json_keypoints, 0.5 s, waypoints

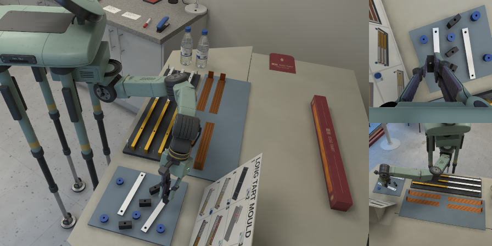R 507 -558 111, -18 -28 -94, -83 55 0, 15. Base. Camera 509 -1084 933, 5 72 -69, 100 -1 5
{"arm": {"points": [528.7, -524.1, 223.7, 521.6, -567.5, 110.7, 492.5, -548.2, 110.5]}, "base": [0.0, 0.0, 0.000]}

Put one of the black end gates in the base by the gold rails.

{"arm": {"points": [480.9, -422.1, 232.5, 453.2, -445.0, 117.6, 445.5, -426.6, 117.5]}}
